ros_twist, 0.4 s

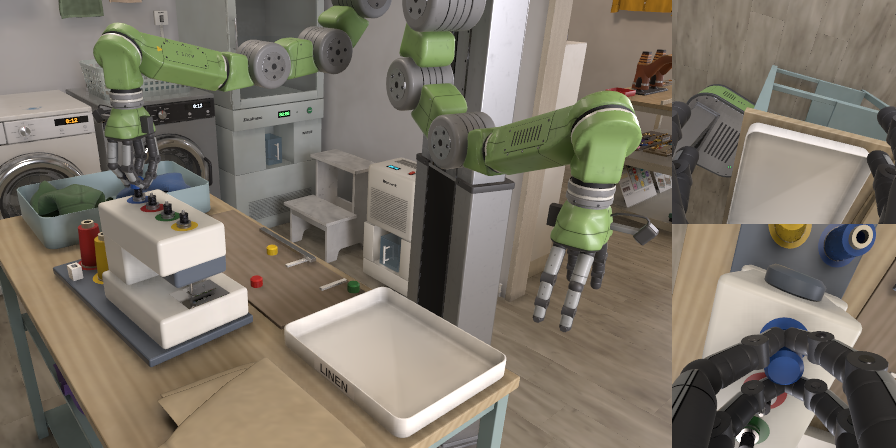R 632 9 1045, 0 0 -100, -70 -71 0, 0, tips 19 -5 147, 18 7 147, -18 4 146, -18 -5 145. L 47 587 997, 0 0 -100, 84 55 0, 126, tips 18 74 147, 18 -74 147, -18 -74 147, -18 74 147. Base. Camera 619 1169 1422, -31 -87 -39, -94 33 1

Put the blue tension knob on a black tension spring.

right_twist: {linear: {x: 0.000, y: 0.003, z: 0.000}, angular: {x: 0.00, y: 0.00, z: -2.22}}
right_gripper: {position: 0.000}
right_thumb: {thumb_x: 0.000, thumb_y: 0.000, thumb_z: 0.000}
right_index: {index_x: 0.000, index_y: 0.000, index_z: 0.000}
right_middle: {middle_x: 0.000, middle_y: 0.000, middle_z: 0.000}
right_ring: {ring_x: 0.000, ring_y: 0.000, ring_z: 0.000}
left_twist: {linear: {x: 0.000, y: 0.000, z: 0.000}, angular: {x: 0.00, y: 0.00, z: 0.00}}
left_gripper: {position: 0.126}
left_thumb: {thumb_x: 0.000, thumb_y: 0.000, thumb_z: 0.000}
left_index: {index_x: 0.000, index_y: 0.000, index_z: 0.000}
left_middle: {middle_x: 0.000, middle_y: 0.000, middle_z: 0.000}
left_ring: {ring_x: 0.000, ring_y: 0.000, ring_z: 0.000}
cmd_vel: {linear: {x: 0.000, y: 0.000}, angular: {z: 0.000}}
